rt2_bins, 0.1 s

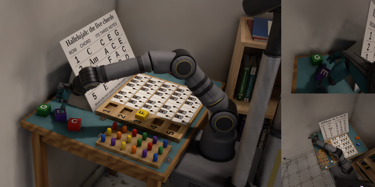R 621 211 67, 30 27 -91, 67 -74 0, 64, tips 13 1 105, 20 77 105, 5 78 106. Base. Camera -124 1269 918, 32 -79 -52, -91 -41 7

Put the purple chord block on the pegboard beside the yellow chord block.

0 128 127 126 128 128 128 53 128 128 128 128 128 128 128 128 128 128 128 128
